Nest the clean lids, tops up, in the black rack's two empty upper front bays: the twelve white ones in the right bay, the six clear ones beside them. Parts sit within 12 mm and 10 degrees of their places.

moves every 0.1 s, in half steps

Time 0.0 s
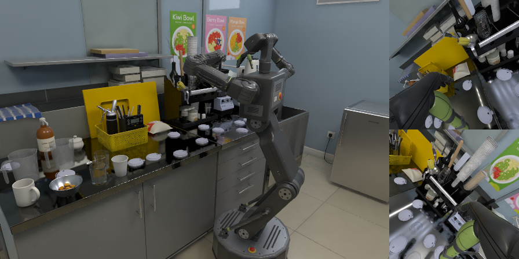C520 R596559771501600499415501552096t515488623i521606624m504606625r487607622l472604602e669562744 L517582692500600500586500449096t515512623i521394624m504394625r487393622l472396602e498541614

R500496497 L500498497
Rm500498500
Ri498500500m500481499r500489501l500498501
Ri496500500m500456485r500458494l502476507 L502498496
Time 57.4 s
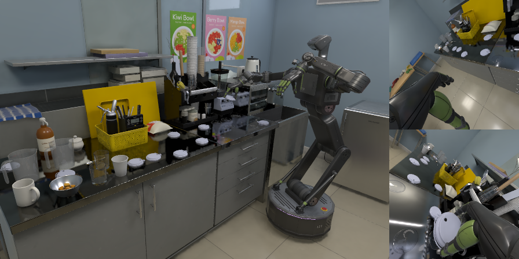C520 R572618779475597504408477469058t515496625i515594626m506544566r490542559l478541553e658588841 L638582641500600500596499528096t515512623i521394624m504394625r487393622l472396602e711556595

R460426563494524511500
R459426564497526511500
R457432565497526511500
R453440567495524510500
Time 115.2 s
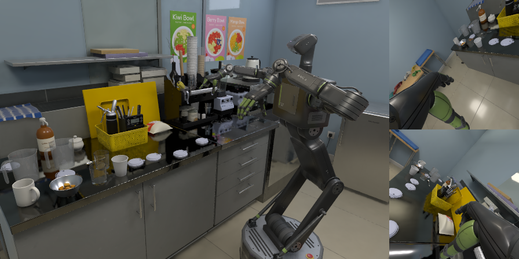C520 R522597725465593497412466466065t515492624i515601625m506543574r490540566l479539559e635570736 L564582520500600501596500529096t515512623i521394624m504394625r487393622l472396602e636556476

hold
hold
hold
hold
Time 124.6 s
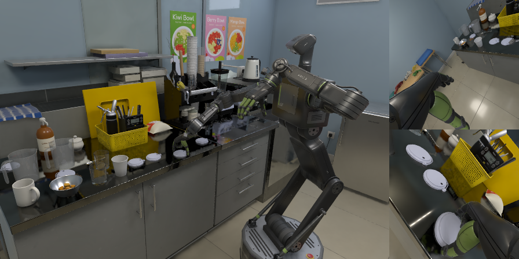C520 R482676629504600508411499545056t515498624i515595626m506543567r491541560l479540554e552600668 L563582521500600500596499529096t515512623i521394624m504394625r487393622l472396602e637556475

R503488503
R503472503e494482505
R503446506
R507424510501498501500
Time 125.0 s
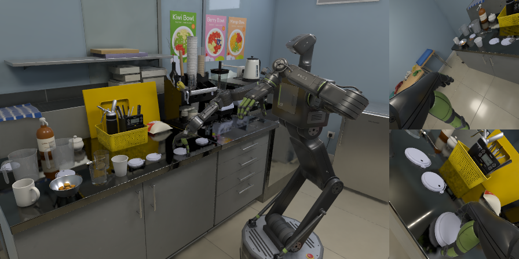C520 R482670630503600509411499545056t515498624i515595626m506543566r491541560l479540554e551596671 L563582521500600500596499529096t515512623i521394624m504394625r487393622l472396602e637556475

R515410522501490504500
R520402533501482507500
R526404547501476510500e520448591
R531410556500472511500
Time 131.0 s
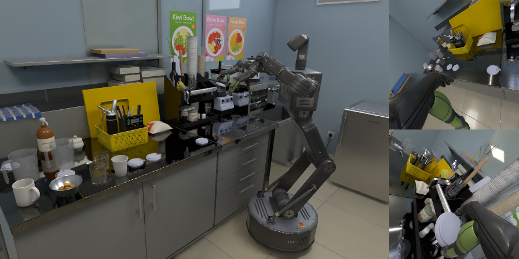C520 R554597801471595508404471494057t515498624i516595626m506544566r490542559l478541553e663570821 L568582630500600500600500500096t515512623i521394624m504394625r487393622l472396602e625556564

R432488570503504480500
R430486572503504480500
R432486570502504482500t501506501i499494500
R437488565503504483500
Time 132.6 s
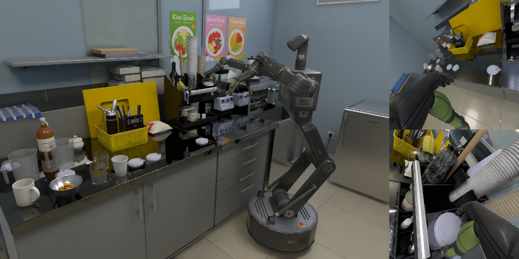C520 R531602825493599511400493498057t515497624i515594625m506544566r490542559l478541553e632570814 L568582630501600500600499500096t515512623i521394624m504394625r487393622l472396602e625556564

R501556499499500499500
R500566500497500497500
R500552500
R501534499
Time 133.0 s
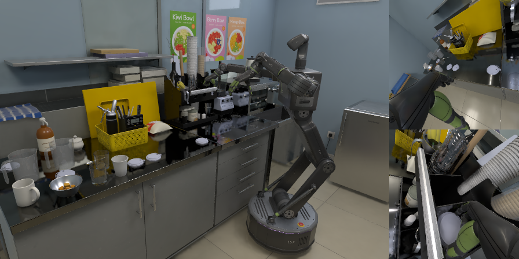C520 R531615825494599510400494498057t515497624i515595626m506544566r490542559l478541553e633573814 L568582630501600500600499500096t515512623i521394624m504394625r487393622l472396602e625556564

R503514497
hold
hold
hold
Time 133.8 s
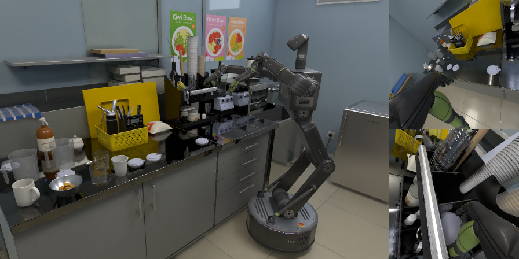C520 R531617825494599510400494498057t515497624i515595625m506544566r490542559l478541553e633574814 L568582630501600500600499500096t515512623i521394624m504394625r487393622l472396602e625556564

Rt500498500i500502500
Rt500496500i500504500
Rt500494500i500505499m500500502r500500502l500499501
Rt500496500m500499505l501498503
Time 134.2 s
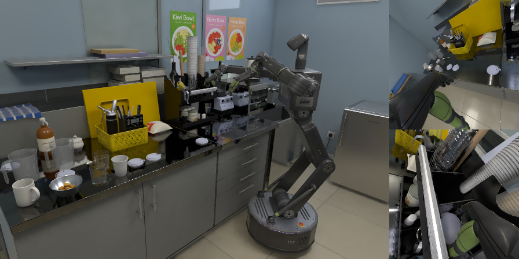C520 R531617825494599510400494498064t514493624i515599625m506544567r490542559l478541554e633574814 L568582630501600500600499500096t515512623i521394624m504394625r487393622l472396602e625556564

Rt500499500m500500505l500499504
Ri500501500m500500505r500500502l501499504
R503494500m500500503r500500502
Rr500500502
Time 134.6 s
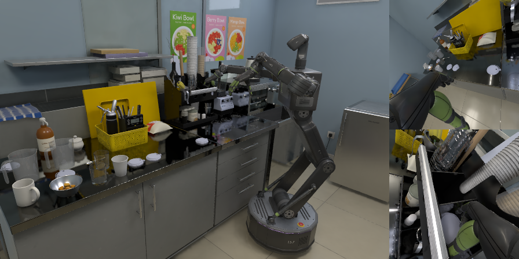C520 R531617825494599510400494498066t515492624i515602625m506544573r490541562l479539558e633574814 L568582630501600500600499500096t515512623i521394624m504394625r487393622l472396602e625556564

R503480497m500500501r500500502l500500501
R503458497t500499500r500500502l500500501
R503430497
R506406495
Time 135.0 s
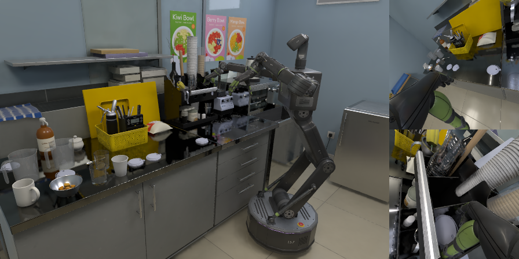C520 R531609825494599510400494498066t515492624i515602625m506544574r490541564l478539559e632572814 L568582630501600500600499500096t515512623i521394624m504394625r487393622l472396602e625556564

R523408478498498504500r500499501
R551438452498498513500
R573472431499498520500r500499501
R583496422498496524500
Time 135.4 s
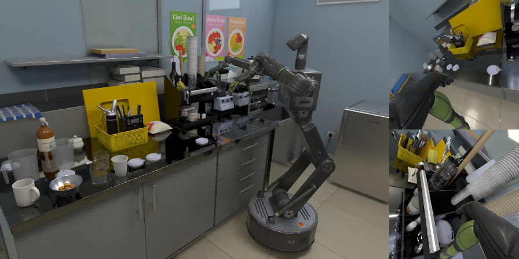C520 R539595816485598510401486497066t515492624i515602625m506544574r490540566l479539560e644570818 L568582630501600500600499500096t515512623i521394624m504394625r487393622l472396602e625556564

R584506420498494524500
R582510420497496523500
R568510430497496517500e582500505
R550508448497496511500e551502501
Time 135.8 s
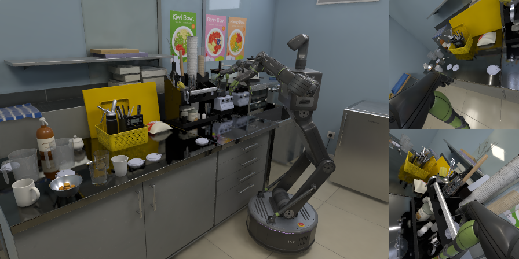C520 R555597800469595508405469494066t515491624i515602625m506544574r490540566l479539560e666569821 L568582630501600500600499500096t515512623i521394624m504394625r487393622l472396602e625556564

R526504470498498507500e528502501 L501498499
R510498488e511498500
Re501500501
hold
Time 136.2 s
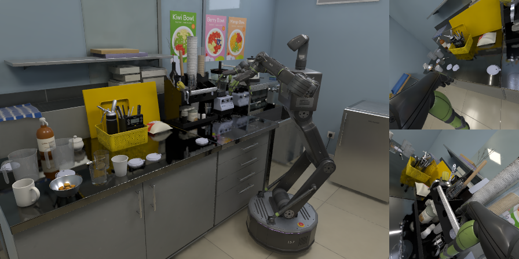C520 R559597797466594507406466494066t515491624i515602625m506544574r490540566l479539560e670569821 L568582630501600500600499500096t515512623i521394624m504394625r487393622l472396602e625556564

hold
hold
B503503500
B512510500
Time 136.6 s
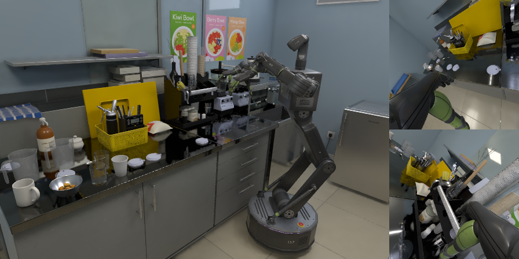C520 R559597797466594507406466494066t515491624i515602625m506544574r490540566l479539560e669569820 L568582630500600500600500500096t515512623i521394624m504394625r487393622l472396602e625556564

B521517499
B523519499
B516514499
hold
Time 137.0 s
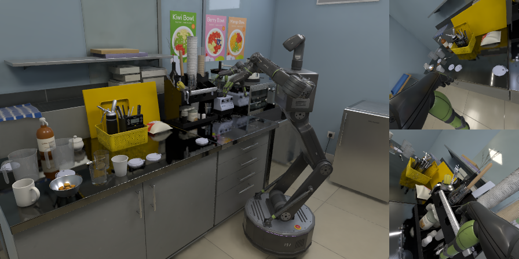C520 R549597788466594507406467494066t515491624i515602625m506544574r490540566l479539560e661569813 L558583621501600501600499500096t515512623i521394624m504394625r487393622l472396602e617557557

R515498510499500501500
hold
hold
hold
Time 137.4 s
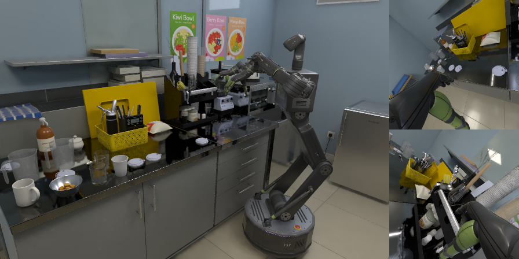C520 R552597791465594507406466494066t515491624i515602625m506544574r490540566l479539560e663569813 L561581624500600500600500500096t515512623i521394624m504394625r487393622l472396602e617556557

hold
hold
hold
hold
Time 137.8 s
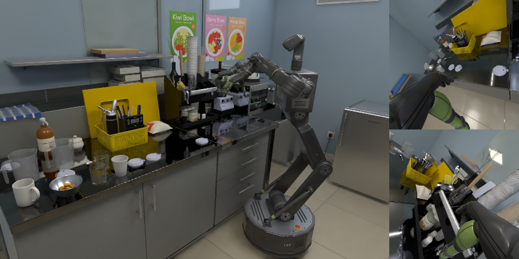C520 R550597789466594507406467494066t515491624i515602625m506544574r490540566l479539560e661569813 L559582622501600500600499500096t515512623i521394624m504394625r487393622l472396602e616556557

hold
R499504487500502500500t500496499i500504499 L503498500
R490514469500504497500
R480530444500508494500
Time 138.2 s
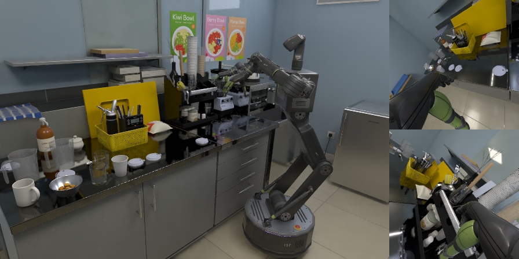C520 R550599787467594507406467495070t515489623i515604624m506544574r490540566l479539560e659570814 L559582623500600500600500500096t515512623i521394624m504394625r487393622l472396602e616556557

R475540424499512493500
R476546413497514491500
R476546410497514491500
R474546412499514493500
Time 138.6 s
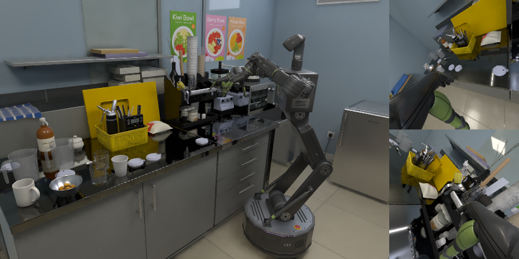C520 R544609770473596509404473505071t515488623i515604624m506544574r490540566l479539560e642572812 L559582623501600500600499500096t515512623i521394624m504394625r487393622l472396602e616556557

R473548410499514493500
R473548410499514493500e394520460
R474548412499514493500e397524449
R473546413499514493500e403526443
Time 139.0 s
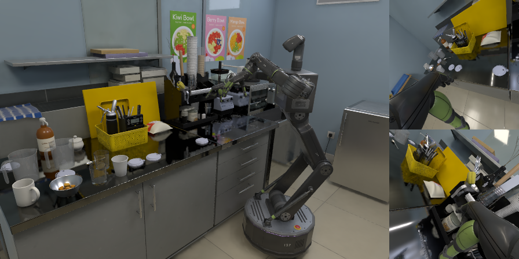C520 R538620751480597510404478515071t515488623i515604624m506544574r490540566l479539560e619578804 L559582623501600500600499500096t515512623i521394624m504394625r487393622l472396602e616557557

R473548413497514491500
R473550413497514491500
R474546412499514493500
R474548412499514493500
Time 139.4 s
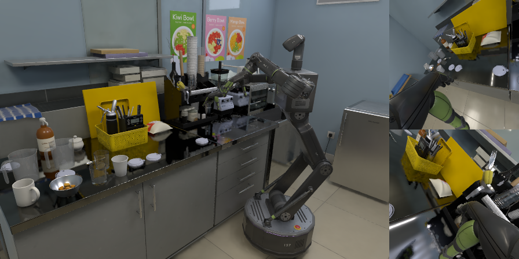C520 R532631731487599511405485526071t515488623i515604624m506544574r490540566l479539560e600584788 L559582623501600500600499500096t515512623i521394624m504394625r487393622l472396602e616557557

R473548413499514493500e436528409
R473548413497514491500e445526406
R473548413496514493500e452526402
R474548414497514494500
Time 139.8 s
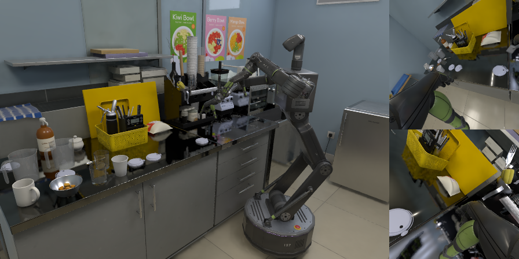C520 R526642712494599510407491537071t515488623i515604624m506544574r490540566l479539560e588590767 L559582622501600500600499500096t515512623i521394624m504394625r487393622l472396602e616556557

R474548414499512493500
R474548414499512493500
R474548417497514494500
R475554424497514494500
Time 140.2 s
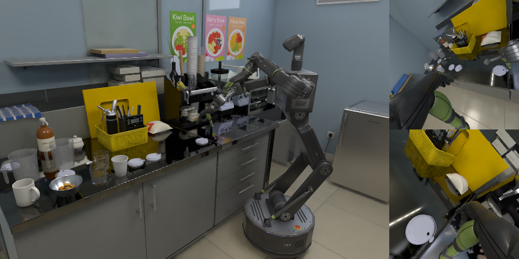C520 R520653693501600509411497546071t515488623i515604624m506544574r490540566l479539560e582596743 L559582622501600500600499500096t515512623i521394624m504394625r487393622l472396602e616556557

R479556437497512494500
R490548463
R496534487
R500520500e503502486
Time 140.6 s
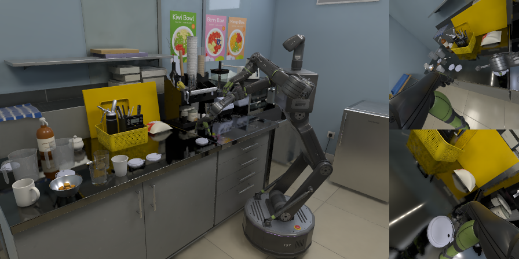C520 R517664683505600508414500551071t515488623i515604624m506544574r490540566l479539560e584601728 L559582622501600500600499500096t515512623i521394624m504394625r487393622l472396602e616556557

hold
R501496504
hold
R501500501
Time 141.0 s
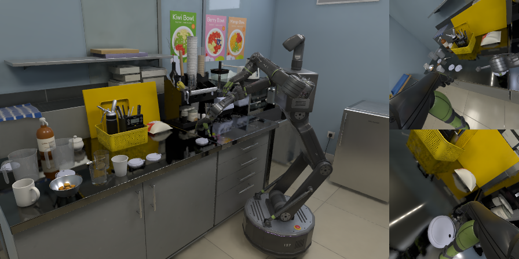C520 R517665683504600508414500550071t515488623i515604624m506544574r490540566l479539560e583600728 L559582622501600500600499500096t515512623i521394624m504394625r487393622l472396602e616556557

R501510501500498500500
R503524503500494500500
R501536504500492500500
R500542506500494500500
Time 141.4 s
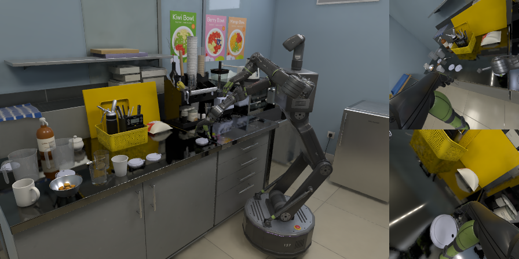C520 R517670684504600508412500547071t515488623i515604624m506544574r490540566l479539560e584602727 L559582622501600500600499500096t515512623i521394624m504394625r487393622l472396602e616556557

R503536503
R503526503
R503514503
R501502501
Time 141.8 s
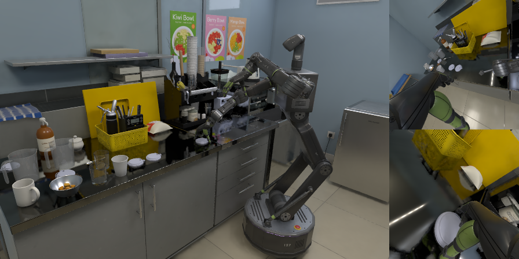C520 R517676684504600508411500546072t515487623i515604624m506544574r490540566l479539560e586605725 L559582622501600500600499500096t515512623i521394624m504394625r487393622l472396602e616556557

hold
Ri500502499
Rt500507501i500495501
R503496503t500513501i500488501
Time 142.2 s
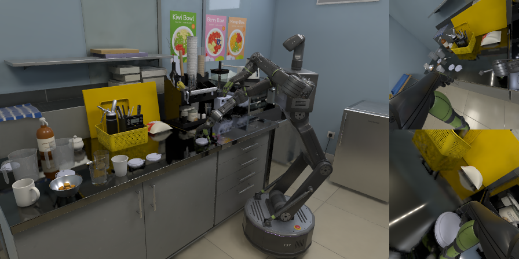C520 R517676684504600508411500546070t515488623i515603625m506544574r490540566l479539560e586605724 L559582622501600500600499500096t515512623i521394624m504394625r487393622l472396602e616556557

R504494502t500513501i500488501
R503496503501500501500t500507501i500491500
Ri500501500
Rt501508501i501497501m500500498r500500498l500500498
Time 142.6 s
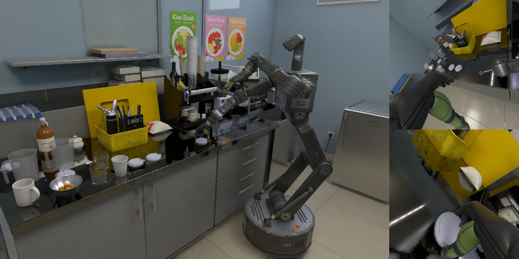C520 R517676684504600509411499546058t515497624i514595625m506544574r490540566l479539560e586605725 L559582622501600500600499500096t515512623i521394624m504394625r487393622l472396602e616556557

Rm500500497r500500497l501500497
R503496503i500495501m500500497r500500497
R503486503i500494501m500500497r500500497l501501497
R501470504t500507501m500500497r500500497
